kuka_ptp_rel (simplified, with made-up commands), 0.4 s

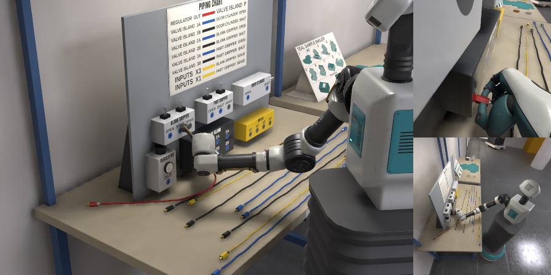R joints 15 31 66 -17 -85 138, 397 -628 44, 35 -36 -86, -71 -71 0, 1, tips 16 36 106, 18 59 109, 6 45 63, -10 43 56, -22 42 51. Torso joints 414. Base. Camera 524 1186 963, -8 -91 -40, -100 9 -1

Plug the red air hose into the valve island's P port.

PTP_REL {A1 -3.11, A2 0.48, A3 4.22, A4 0.97, A5 -2.17, A6 0.98}
GRIP(0.0)
SET_base({forward 0.3, left -0.3, turn_left 0.05})
